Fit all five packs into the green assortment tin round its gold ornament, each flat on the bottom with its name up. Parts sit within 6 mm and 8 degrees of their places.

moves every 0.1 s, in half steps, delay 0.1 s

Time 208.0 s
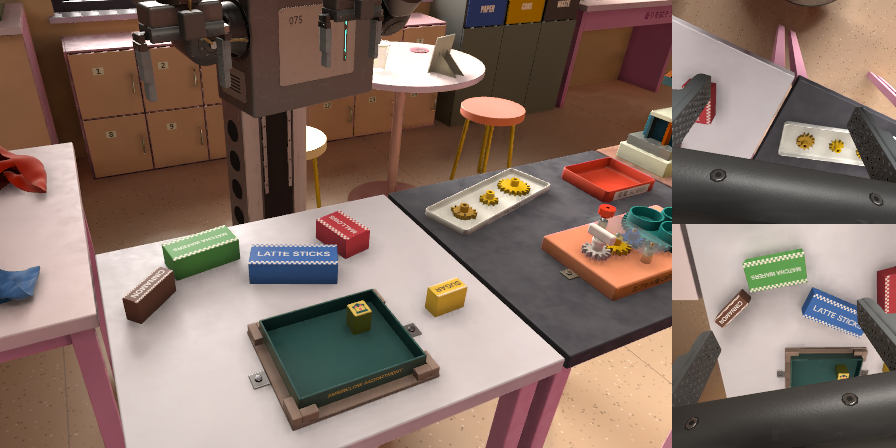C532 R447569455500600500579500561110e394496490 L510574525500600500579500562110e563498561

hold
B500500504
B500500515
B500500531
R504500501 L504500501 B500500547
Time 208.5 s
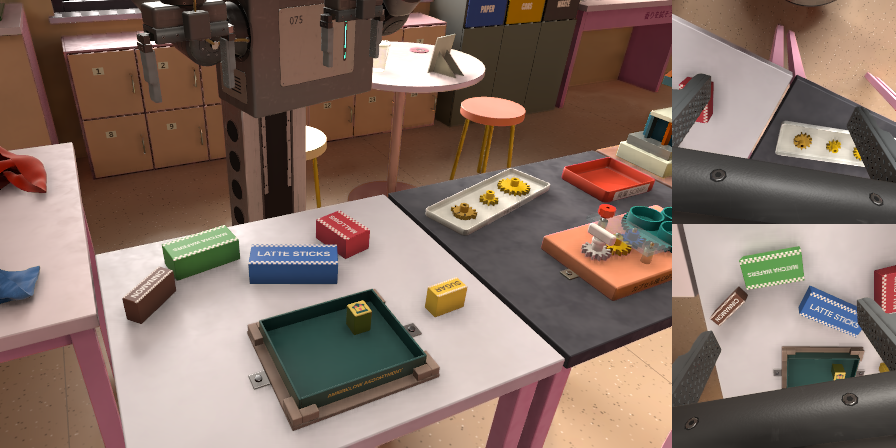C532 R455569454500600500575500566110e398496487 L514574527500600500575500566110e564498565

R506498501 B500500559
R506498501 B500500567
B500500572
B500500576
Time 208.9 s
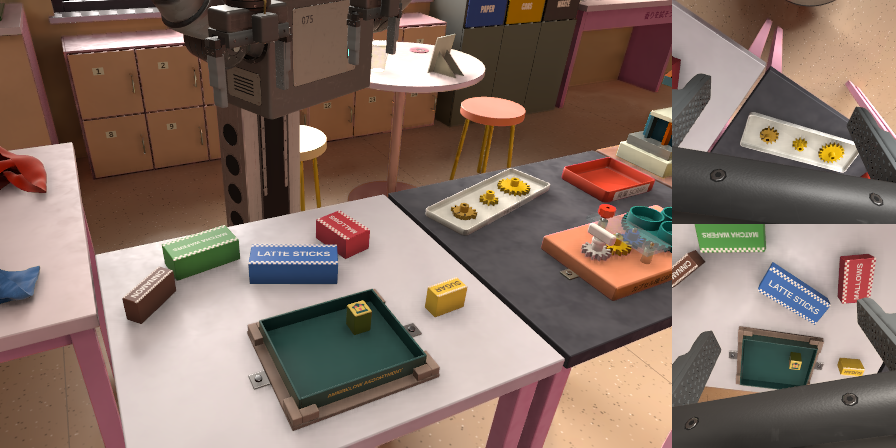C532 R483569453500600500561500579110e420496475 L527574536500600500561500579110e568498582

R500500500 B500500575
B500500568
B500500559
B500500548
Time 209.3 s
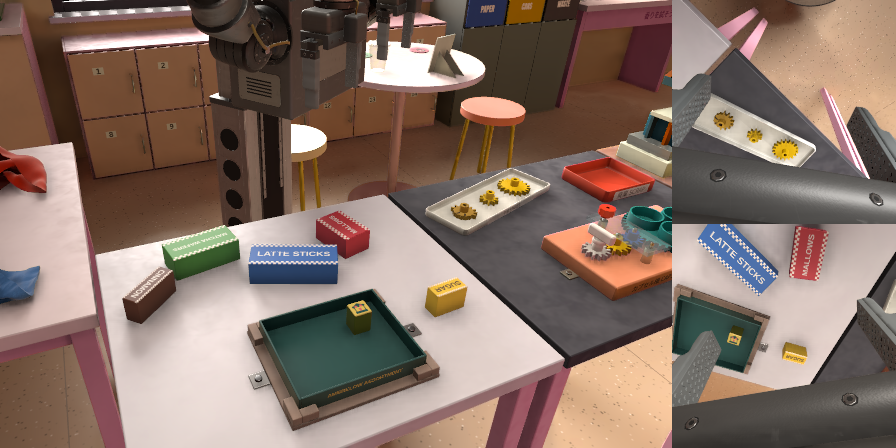C532 R508569457500600500546500589110e445496467 L537574547500600500546500589110e569498601

R496500501 B500500535
R496500499 B500500519
R496500499 L498500498
hold
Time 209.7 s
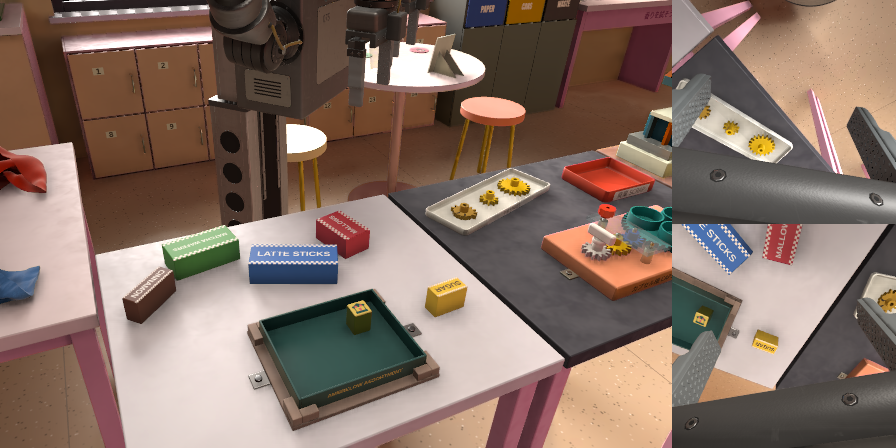C532 R517569460500600500540500592110e453496465 L539574551500600500540500592110e568498608

hold
hold
hold
R500506502500492500500
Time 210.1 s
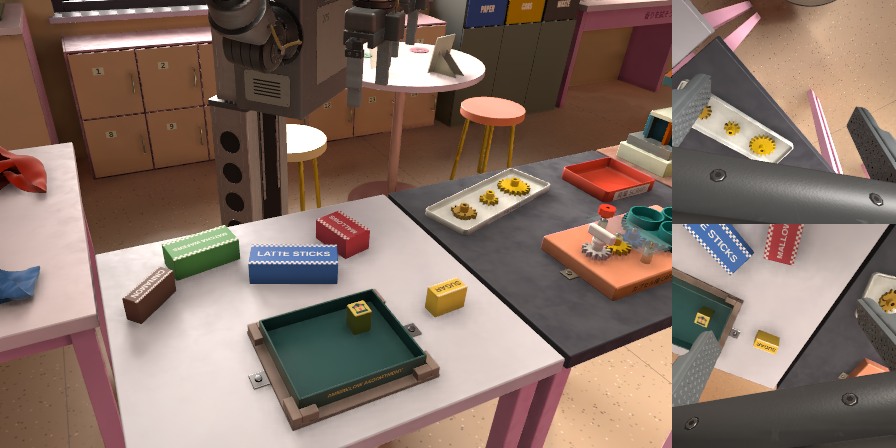C532 R516569460500600500540500591110e453496465 L539574551500600500540500592110e568498607

R498518502500484500500
R495536505500472500500
R495554507500464500496
R495570509500460500500
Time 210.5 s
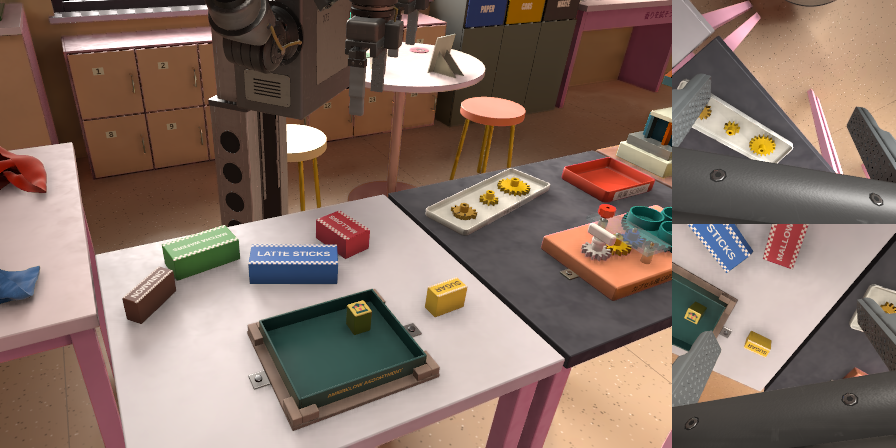C532 R516575461500600500525500597110e452499463 L539574551500600500540500592110e568498607

R493582511500460500495
R491590511500460500500
R492590513500460500500
R492592513500458500500
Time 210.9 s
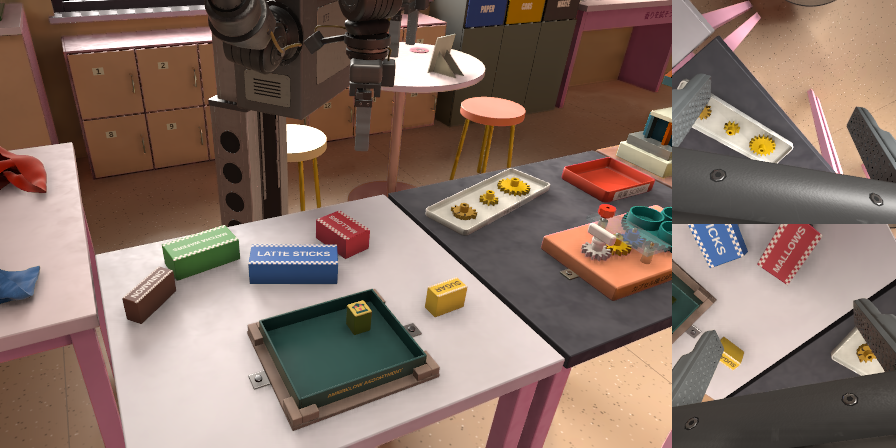C532 R514592463500600500498500600105e454506456 L539574551500600500540500592110e568498607

R492590513500458500500
R491592511500460500500
R491590511500460500500
R491590511502460500500
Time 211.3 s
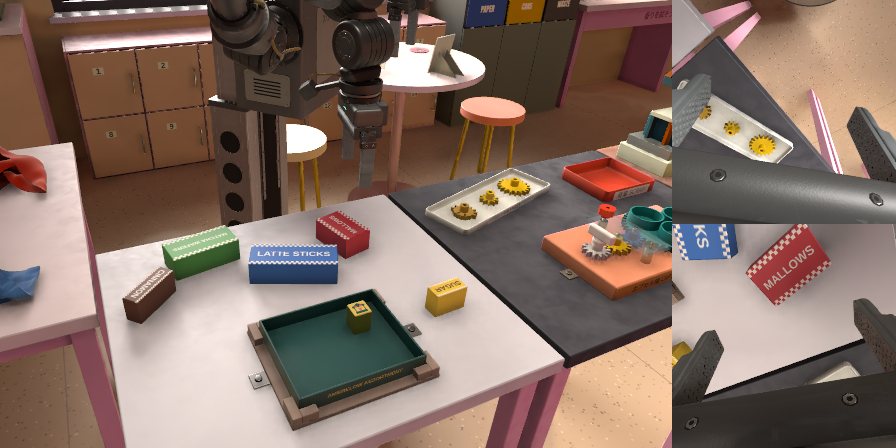C532 R513610465499600500471500596105e459514449 L539574551500600500540500592110e568498607

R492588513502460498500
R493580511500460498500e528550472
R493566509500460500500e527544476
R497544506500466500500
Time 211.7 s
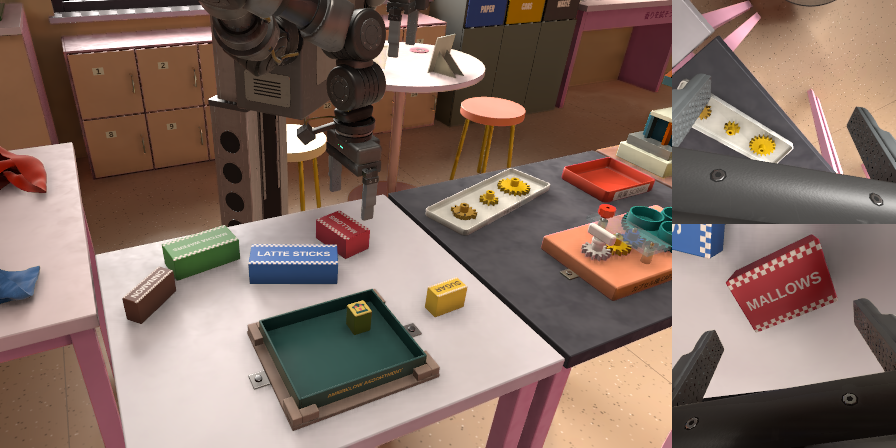C532 R511627467499600500443499582105e465523444 L539574551500600500540500592110e568499607

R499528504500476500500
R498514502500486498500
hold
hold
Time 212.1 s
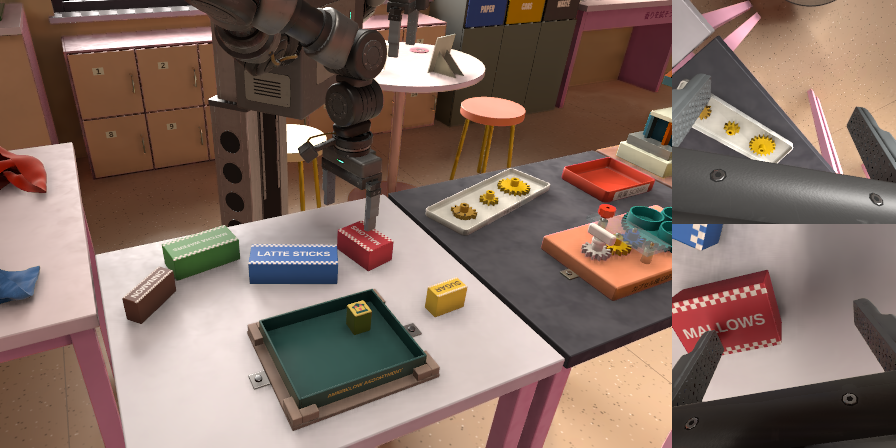C532 R511630467500600500436500577105e466526442 L539574551500600500540500592110e568498607

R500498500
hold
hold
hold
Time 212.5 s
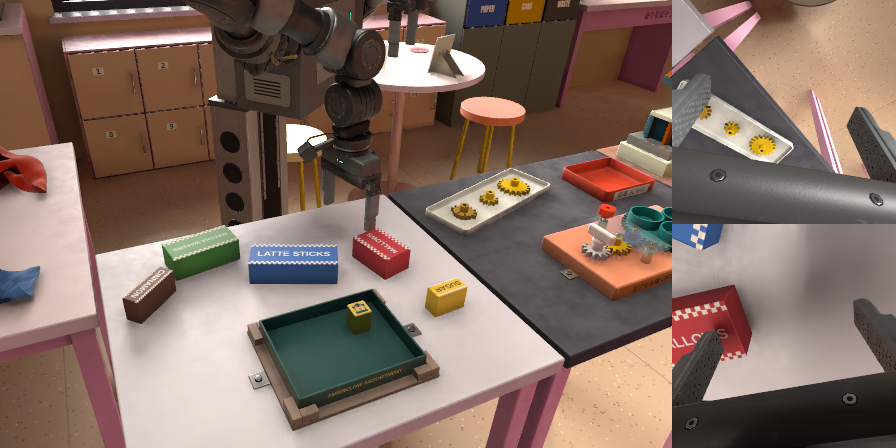C532 R511629467500600500436500577105e466526443 L539574551500600500540500592110e568498607

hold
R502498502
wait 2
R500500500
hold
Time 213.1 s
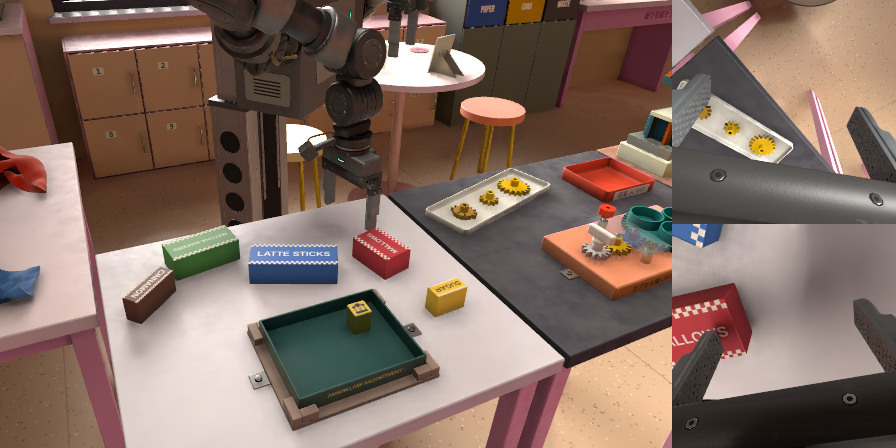C532 R511629468500600500436500577105e466525443 L539574551500600500540500592110e568498607

R516500484
R549500457
R576500433498502500500
R587502424
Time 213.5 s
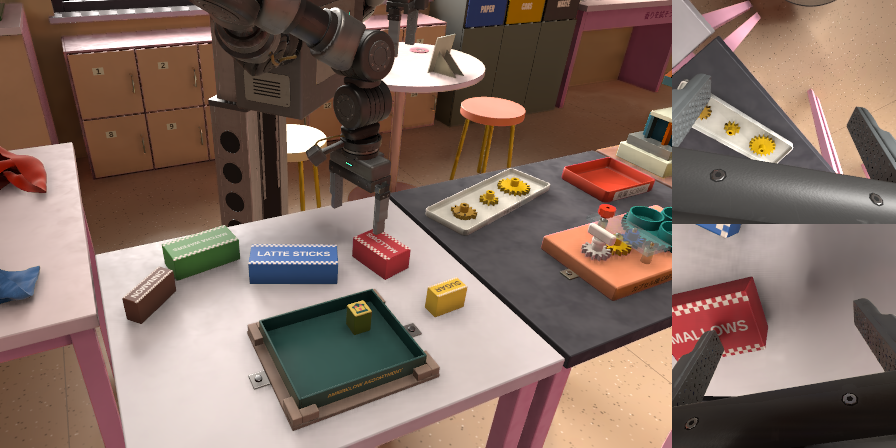C532 R519629460500600500437500577105e471525443 L539574551500600500540500592110e568498607

R569502440
R538500467
hold
hold
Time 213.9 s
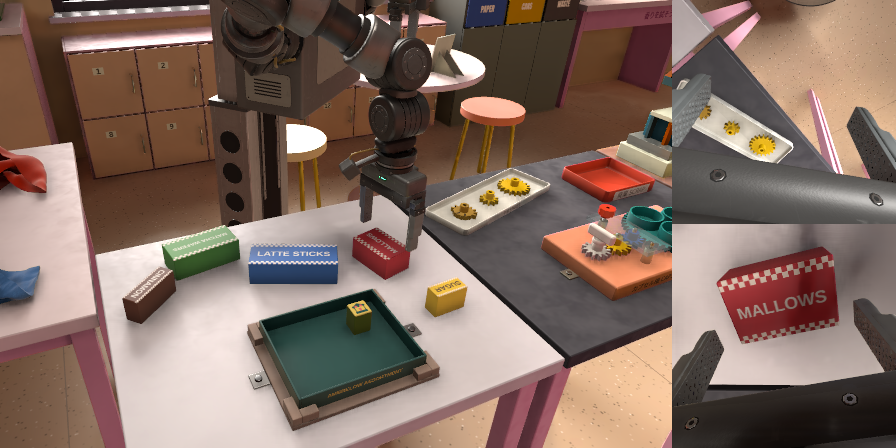C532 R528630452500600500437500578105e477525444 L539574551500600500540500592110e568498607

hold
R500506502
R500512502
R500522502
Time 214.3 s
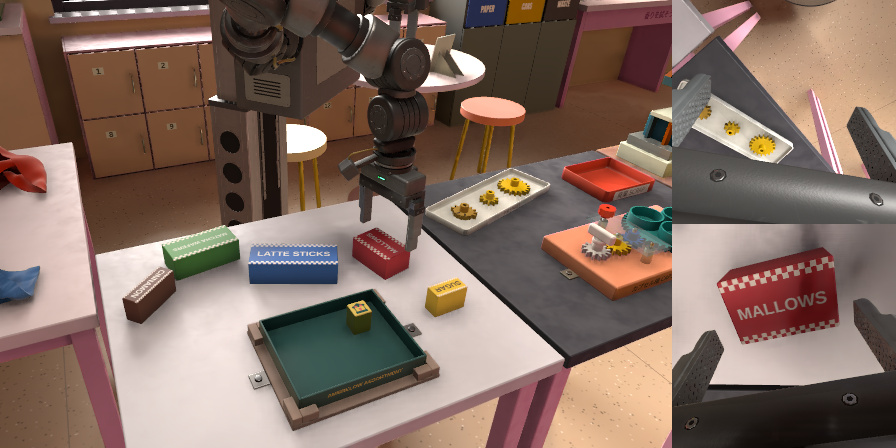C532 R528631453500600499437501578105e477525444 L539574551500600500540500592110e568498607

R500528502
R500528500
R500520500502502500481
R500512500
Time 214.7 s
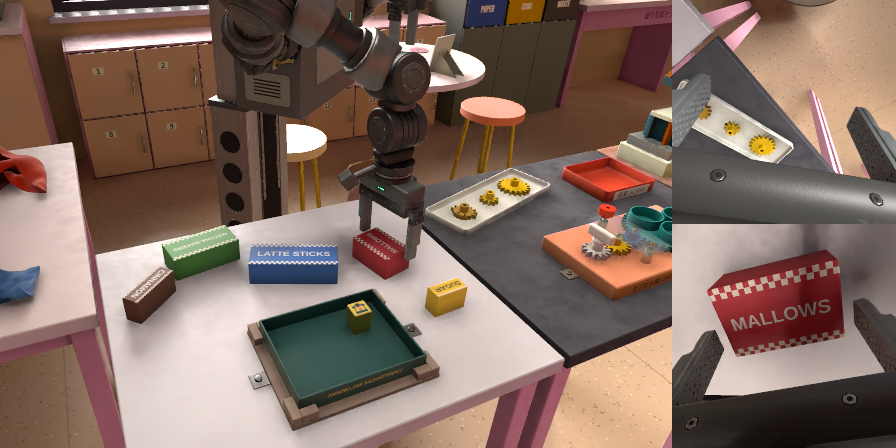C532 R528635453500600500437500578101e479528443 L539574551500600500540500592110e568498607

R500506502500500500500
hold
hold
hold
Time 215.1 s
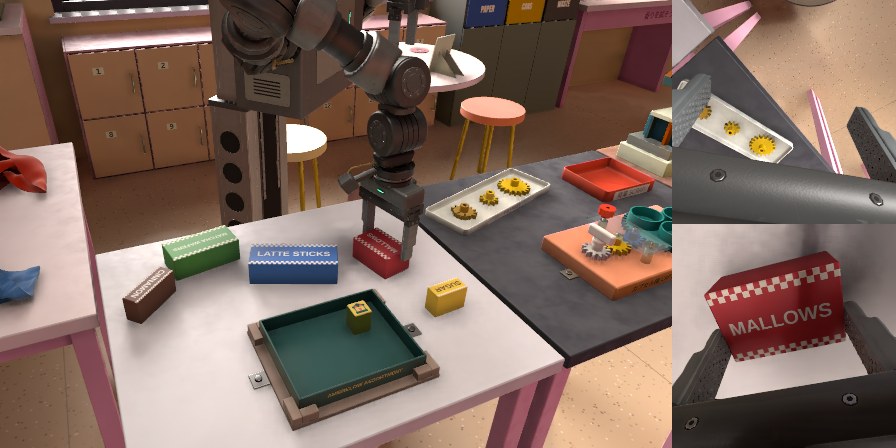C532 R528636453500600500437500578088e480528443 L539574551500600500540500592110e568498607

hold
R498502500
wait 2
R500494500
R500486498
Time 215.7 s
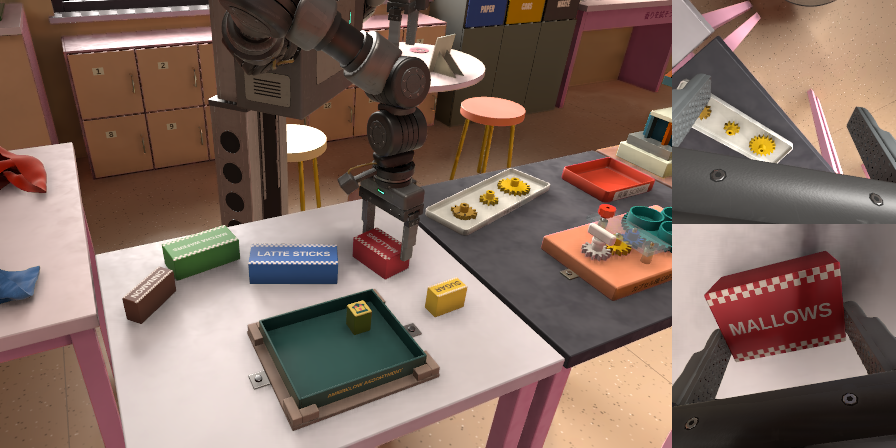C532 R528636453500600500437500578088e479528443 L539574551500600500540500592110e568498607

R501468492500502500500
R500456482500504500500
R499446462500508500500
R498444440500510500500
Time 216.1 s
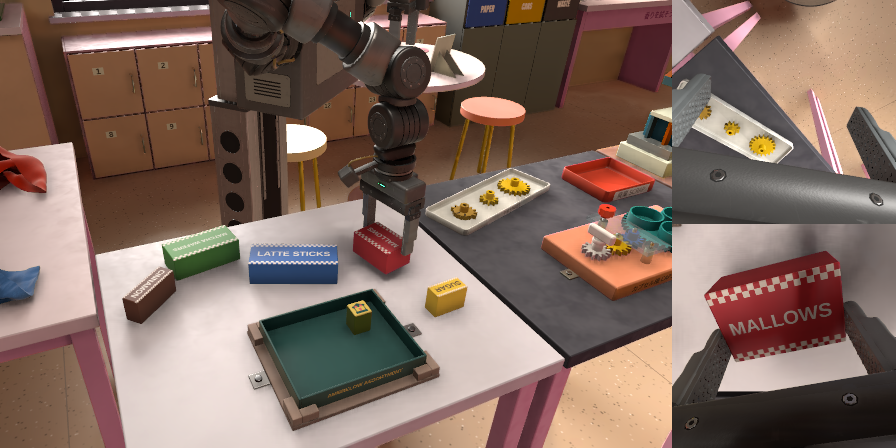C532 R528630450500600500438500579088e476525444 L539574551500600500540500592110e568498607

R497448418500510500500
R497454404498510500500
R498468397498510500500
R498482397498510500500
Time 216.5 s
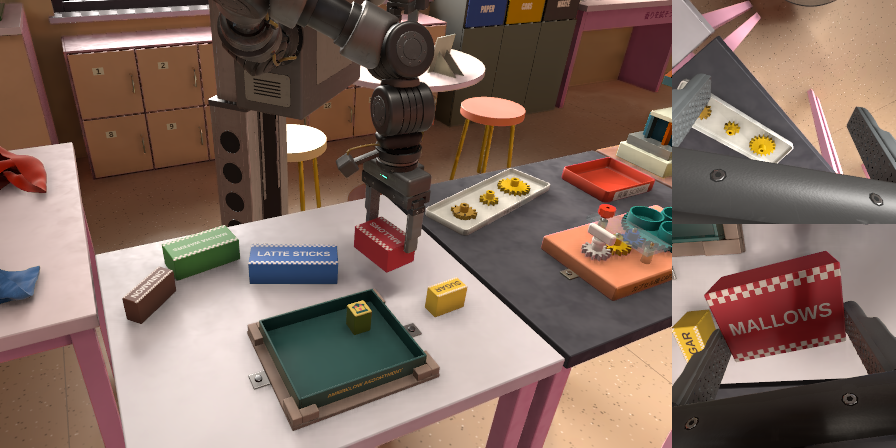C532 R527620434500600500444500583088e472523444 L539574551500600500540500592110e568498607

R498494395500510500500
R498498393500510500500
R498502395498510500500
R498506397498510500500
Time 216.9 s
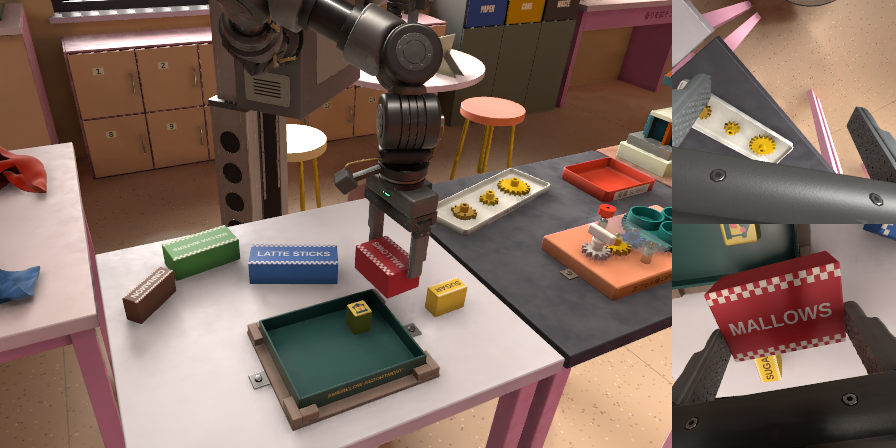C532 R527619414500600501450500586088e477525444 L539574551500600500540500592110e568498607

R500510409498510500500
R500514423498510500500
R499512448498510500500
R499508466
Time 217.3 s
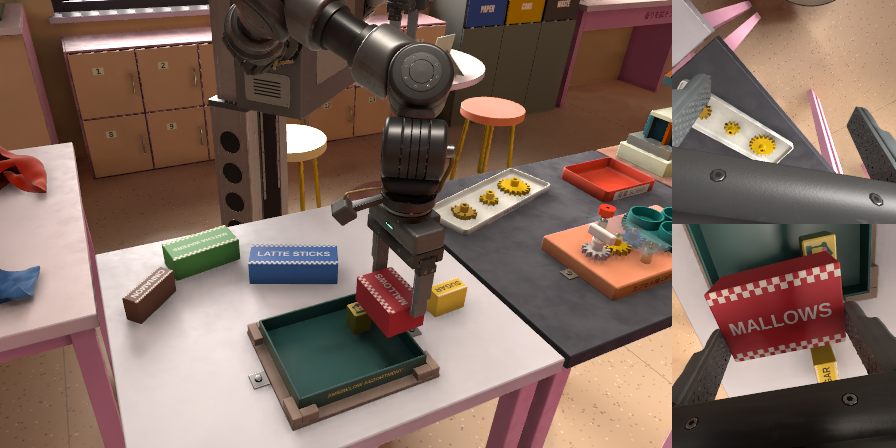C532 R526621396500600500456500590088e485531443 L539574551500600500540500592110e568498607

R500502484
hold
hold
hold
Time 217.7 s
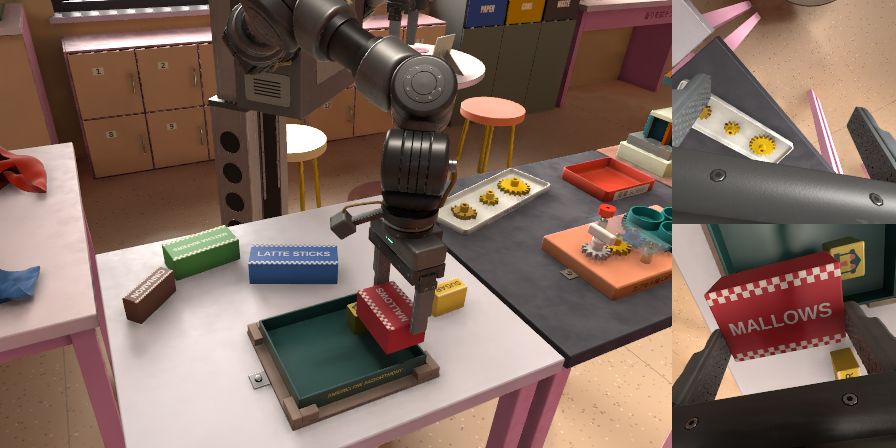C532 R526622394500600500457500590088e487532443 L539574551500600500540500592110e568498607

R500506502500502500500
R500512502
R500522502
R500528502
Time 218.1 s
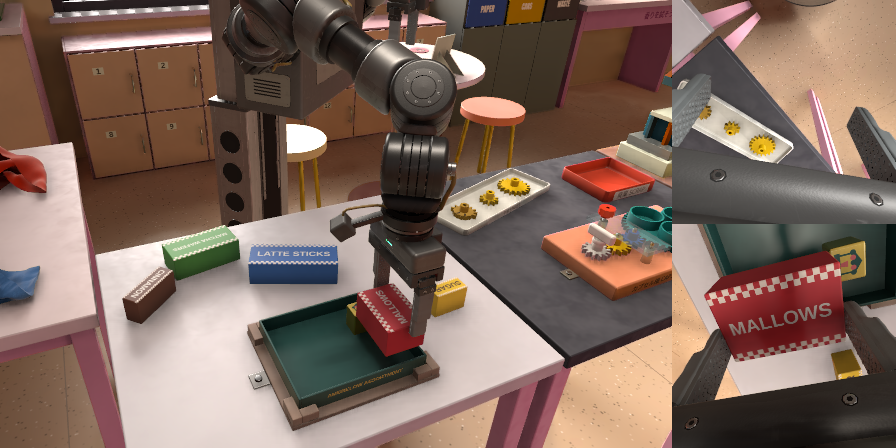C532 R526624394500600500458500591088e487534442 L539574551500600500540500592110e568498607

R500534502
R500536500
R500532500
R500526500
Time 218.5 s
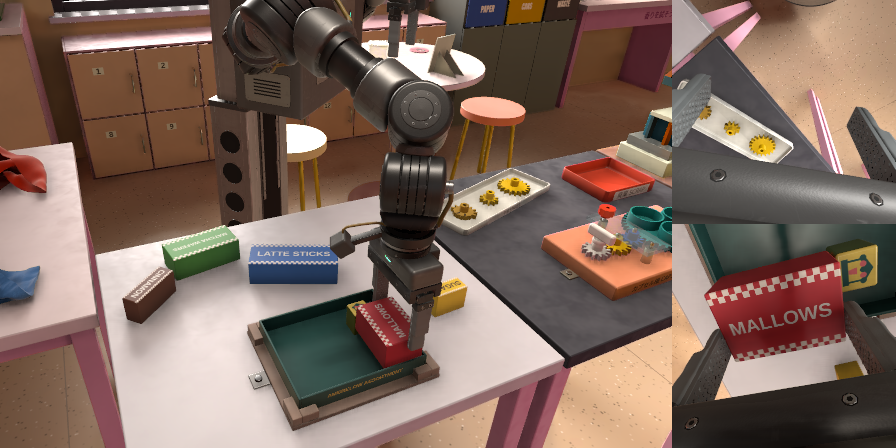C532 R526631394500600500458500591088e487537441 L539574551500600500540500592110e568498607

R500518500
R500510500500500500507
hold
hold
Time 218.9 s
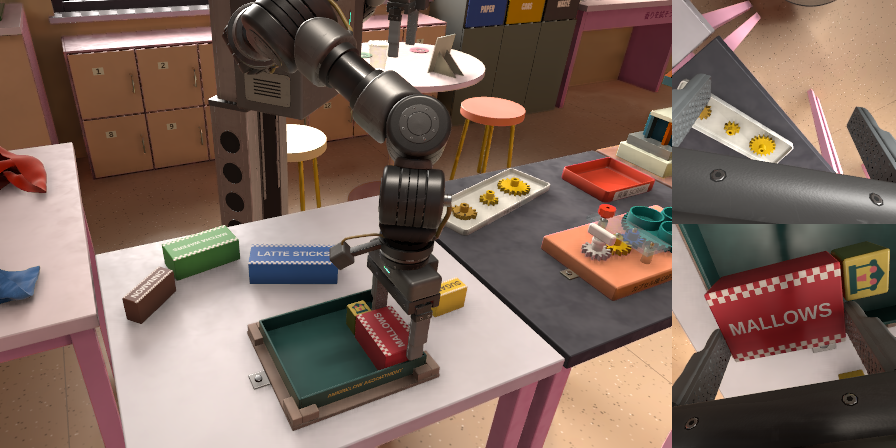C532 R526633394500600500458500591095e487539441 L539574551500600500540500592110e568498607

hold
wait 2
R500492502
R500486502
R500472502
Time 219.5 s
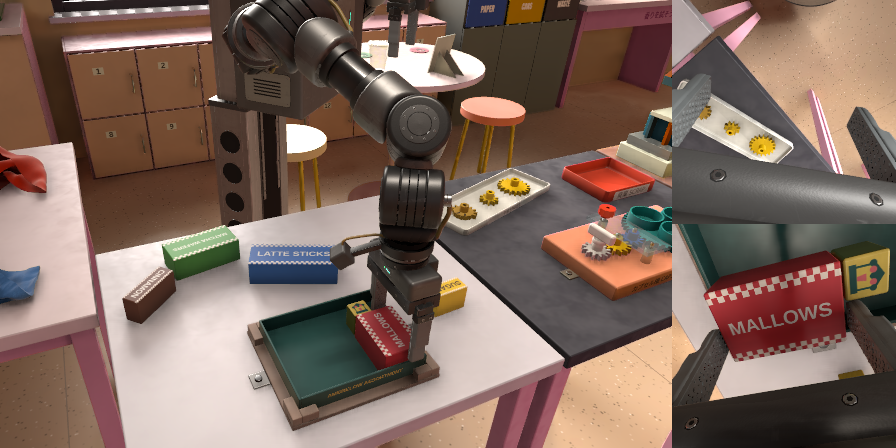C532 R526633394500600500458500591095e487538441 L539574551500600500540500592110e568498607

R503462506500500500484
R517456518
R531460534500498500466
R550472554500496500500
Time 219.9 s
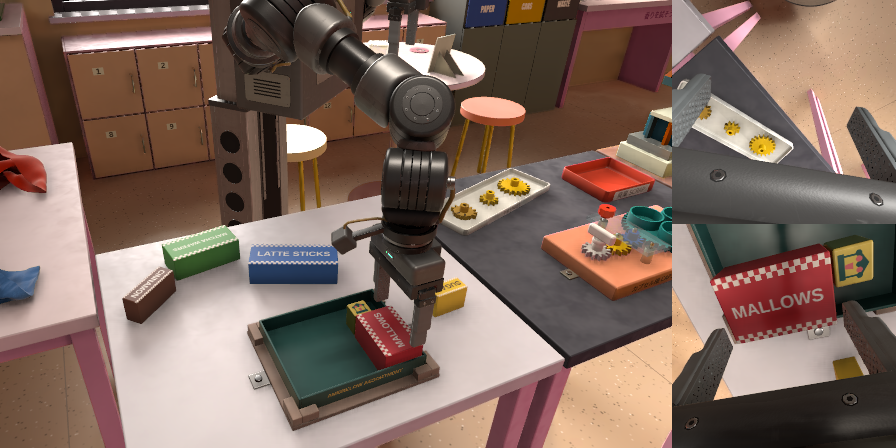C532 R529625397500600500458500591068e487533443 L539574551500600500540500592110e568498607

R564486570500496502477
R574504581500496502500
R576516585
R569526577500496500500
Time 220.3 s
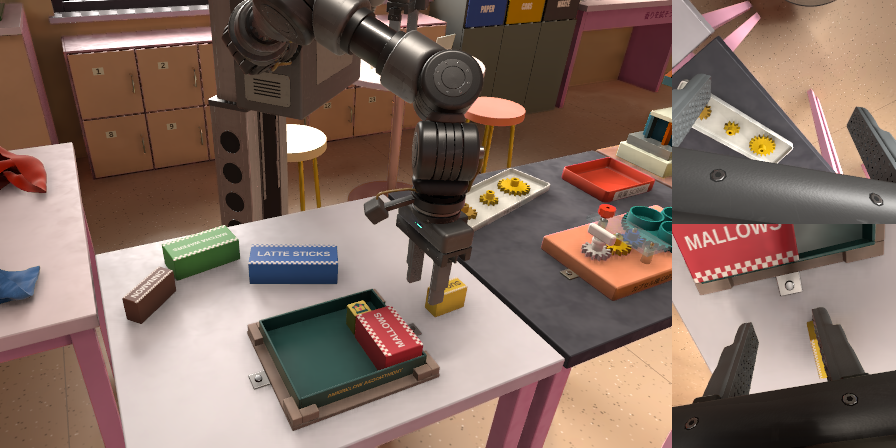C532 R542625412499600500455500590045e494530446 L539574551500600500540500592110e568498607

R560526567
R543522547502496498500
R526514529
R512506513
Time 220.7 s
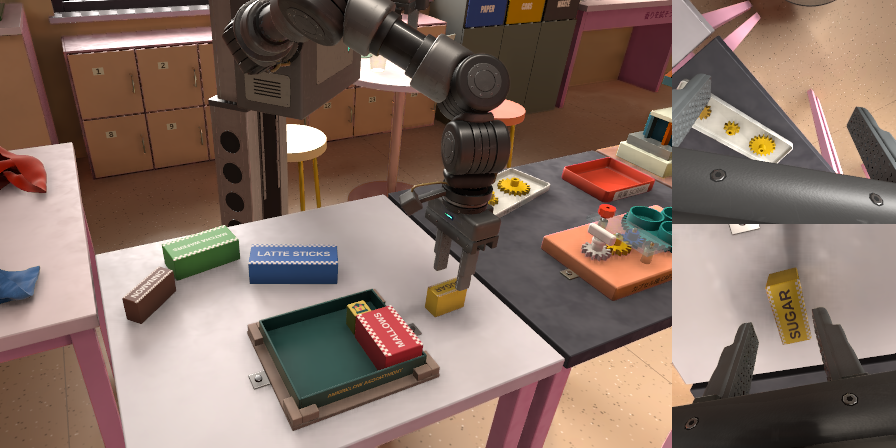C532 R552629421500600500454500589045e499532448 L539574551500600500540500592110e568498607

R503502506
R500500502500500500500
hold
hold
R500506500
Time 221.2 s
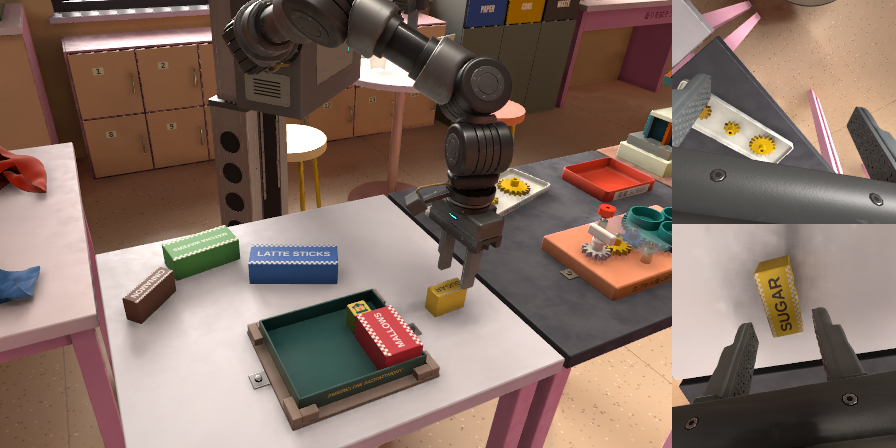C532 R552629422500600500453500588045e500532448 L539574551500600500540500592110e568498607

R502512500
R502524500
R502530500
R500528500
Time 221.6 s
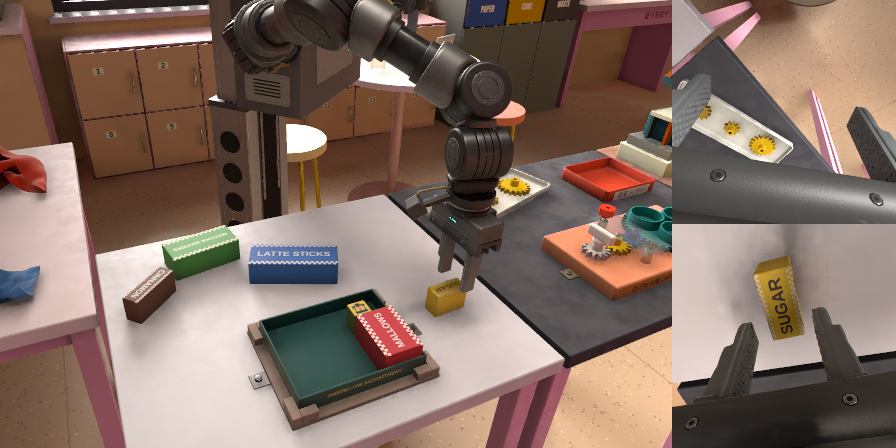C532 R552632422500600500453500589045e501534447 L539574551500600500540500592110e568498607

R500520500500498500481
R500510502
R500504502
hold
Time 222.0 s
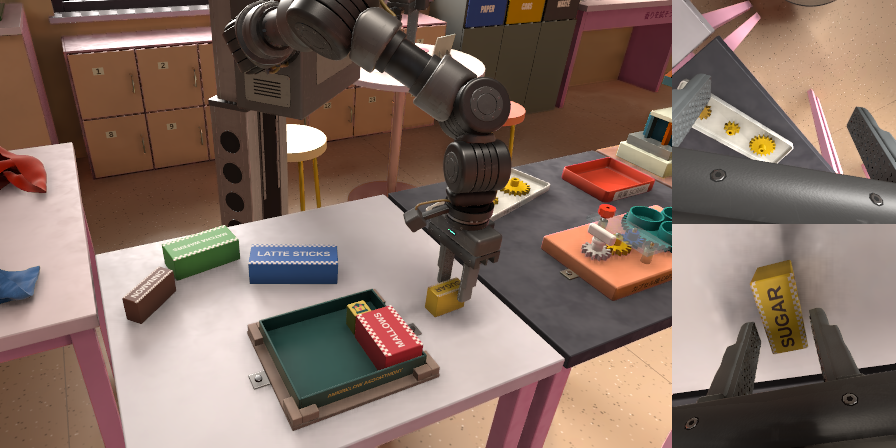C532 R552636422500600500453500588028e501536447 L539574551500600500540500592110e568498607

hold
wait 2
R500494500
R498486500
R496472501500494500500
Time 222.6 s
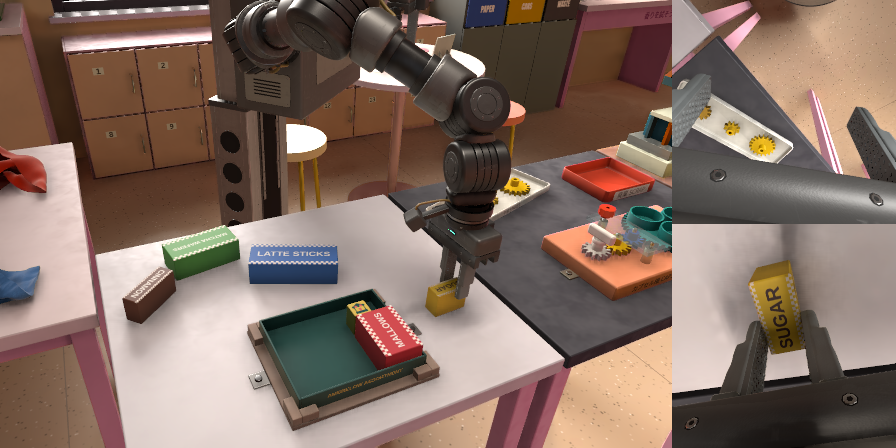C532 R552634422500600500452500588028e501535447 L539574551500600500540500592110e568498607

R492460499500484500500
R486452498500472500500
R479448495500464500500e474466503
R473448494500460500500
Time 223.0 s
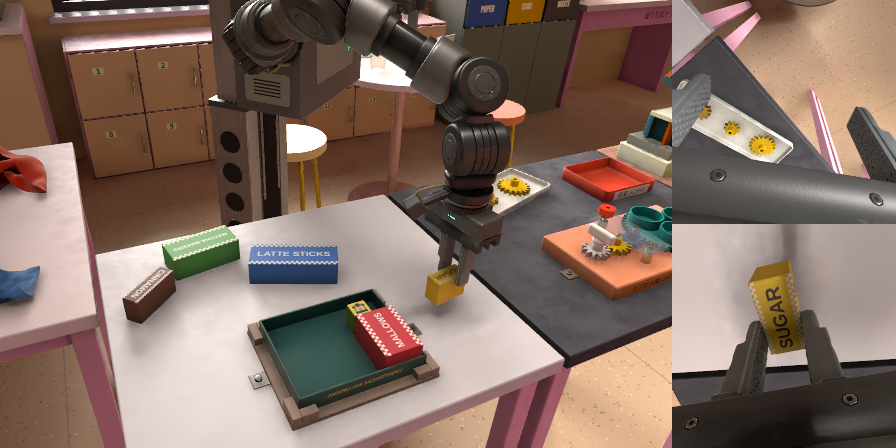C532 R550627422500600500439500579028e498529448 L539574551500600500540500592110e568498607

R467450492500460500500
R462460491500460500500
R462470491500460502500
R462484491500458502500
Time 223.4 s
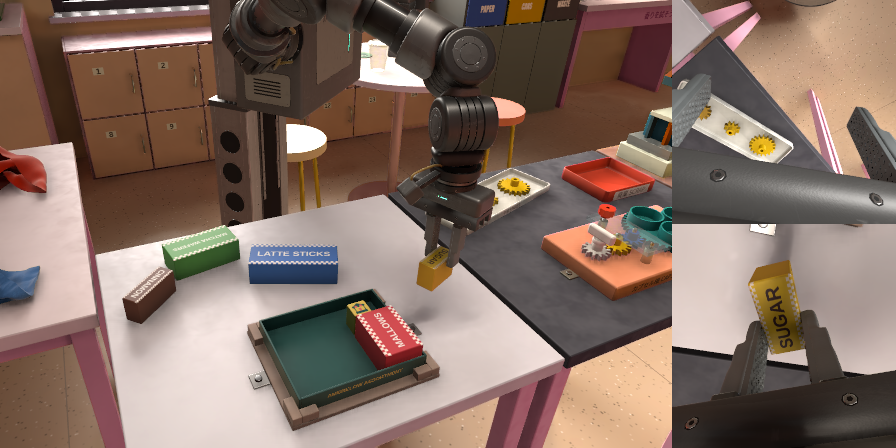C532 R543619420500600500420500560028e491523449 L539574551500600500540500592110e568498607

R465492493500458500500
R463498493500460500500
R463498493500460500500
R462500491500460500500
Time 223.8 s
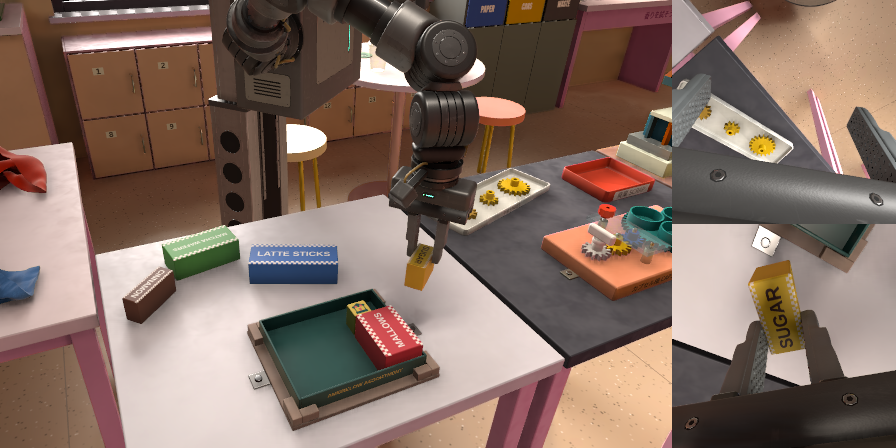C532 R535618418500600500405500533028e486520448 L539574551500600500540500592110e568498607

R464500491500460500500
R464500491500460500500
R463500493498460500500
R463498493498460500500
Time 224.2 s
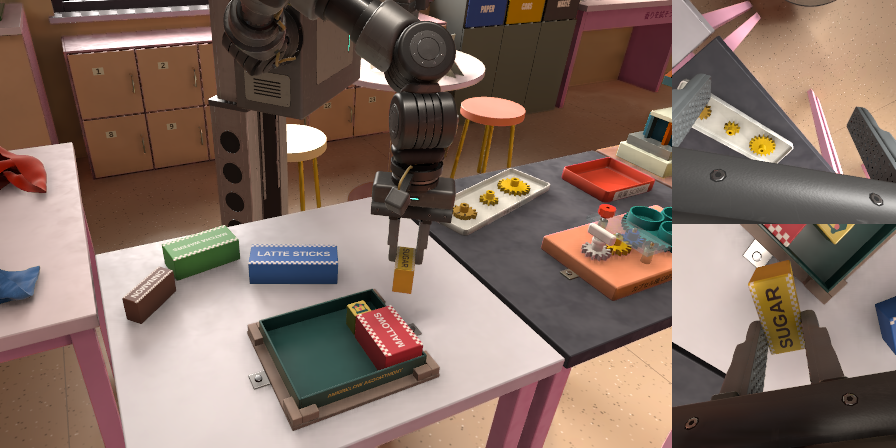C532 R528618417500600500400500506028e480519448 L539574551500600500540500592110e568498607

R463500493500458500500
R464502491500460500500
R465506493500460500500
R469510492500460500500
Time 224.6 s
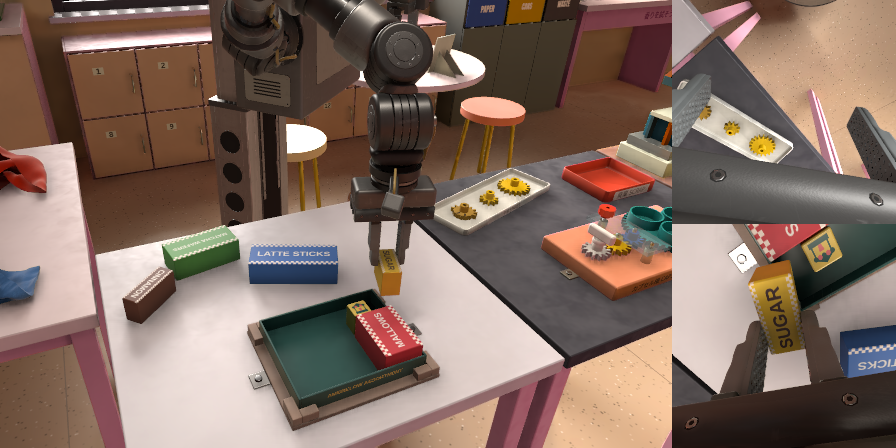C532 R522618415500600500402500482028e475517448 L539574551500600500540500592110e568498607

R473512494500460502500
R481512496500466502500
R488508498500474500500
hold
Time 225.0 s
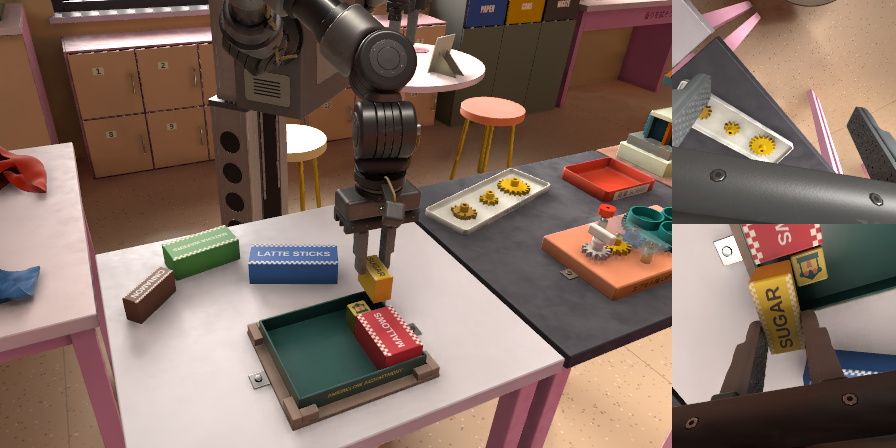C532 R518621414500600500408500460028e474517448 L539574551500600500540500592110e568498607

R498500500
hold
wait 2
R502506502500498500500
R502512502
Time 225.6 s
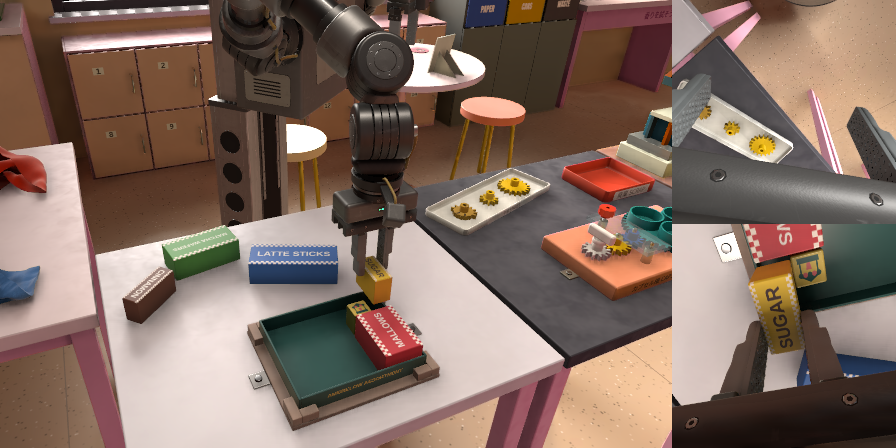C532 R518621414500600500409500458028e473517448 L539574551500600500540500592110e568498607

R500520502
R500524502
R498528502
R500530500
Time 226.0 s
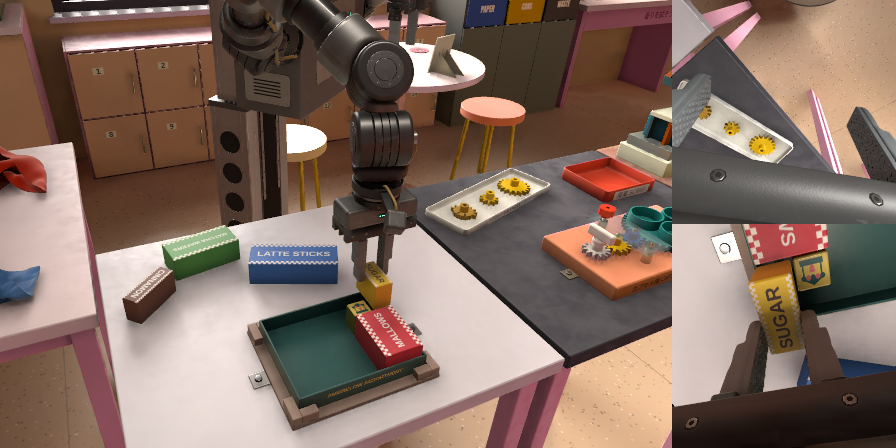C532 R518625415500600500410500457028e474520446 L539574551500600500540500592110e568498607

R500530500
R500530500
R500526500
R500522500
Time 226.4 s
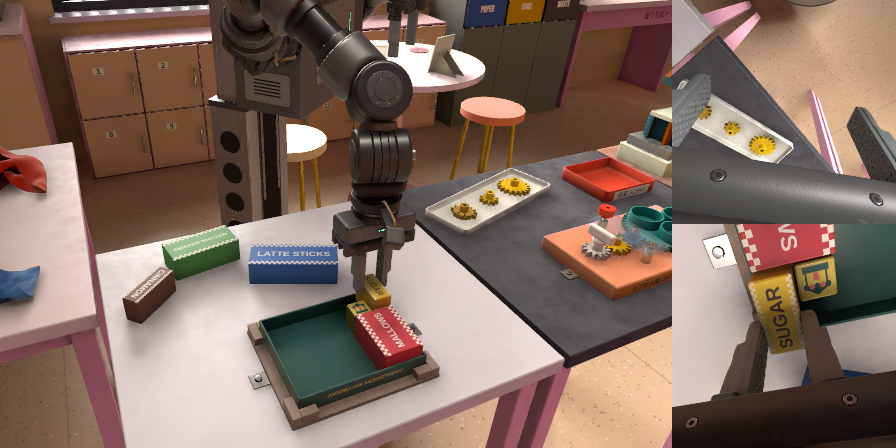C532 R518631414500600500410500457028e476523445 L539574551500600500540500592110e568498607

R500514500
R500510502500500500507
hold
hold
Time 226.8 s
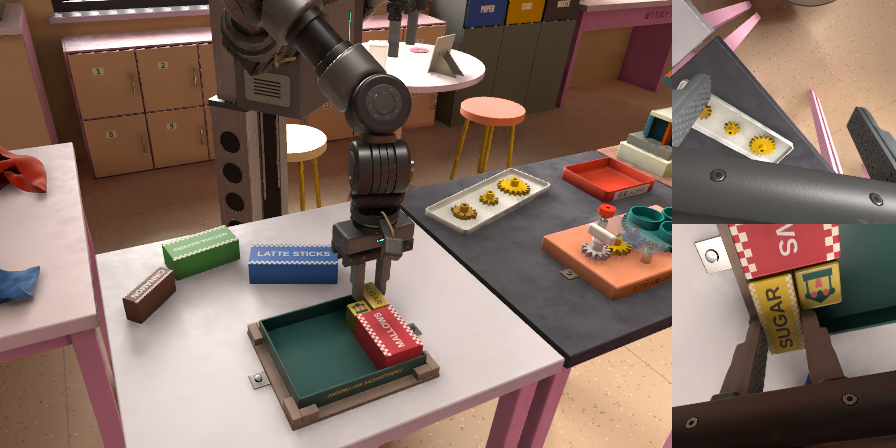C532 R518633414500600500410500457028e476524444 L539574551500600500540500592110e568498607

hold
hold
hold
hold
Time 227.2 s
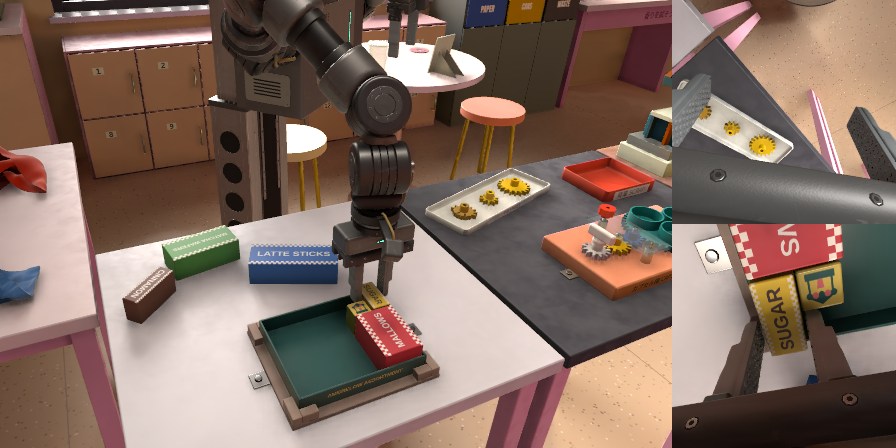C532 R518634414500600500410500457035e476525444 L539574551500600500540500592110e568498607

R500494500
R500486500
R500474500
R498466502500498500509
